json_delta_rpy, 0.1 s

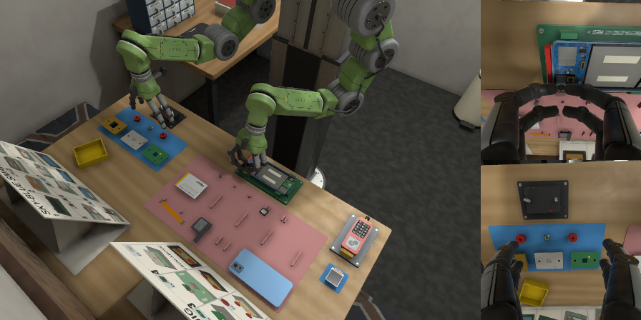R 425 -285 106, 0 0 -100, 0 100 0, 126, tips 18 -74 147, 18 74 147, -18 74 147, -18 -74 147. L 375 73 38, 27 -1 -96, 0 100 -1, 8, tips 19 12 131, 18 -12 131, -18 -10 130, -18 10 130. Base. Camera 894 444 889, -50 -37 -79, -61 79 1

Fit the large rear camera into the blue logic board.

{"left": {"position": {"x": -0.2, "y": -0.1, "z": -0.4}, "grip": 0.04}}
